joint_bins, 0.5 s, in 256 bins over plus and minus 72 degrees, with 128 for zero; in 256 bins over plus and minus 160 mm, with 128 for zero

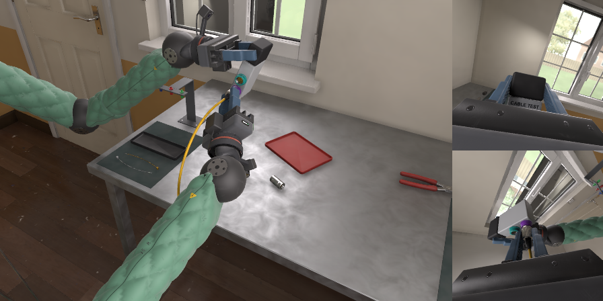R joints 40 23 -38 96 -46 34 53, 846 50 1203, 21 92 32, -58 38 -72, 20. L joints 38 23 -24 108 -139 30 5, 911 86 1290, 78 -60 17, -61 -79 7, 60. Torso joints 792. Camera 732 -644 1578, 12 79 -60, 99 -15 0

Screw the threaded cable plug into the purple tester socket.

126 127 129 129 131 124 131 0 128 128 128 128 128 128 128 115 128
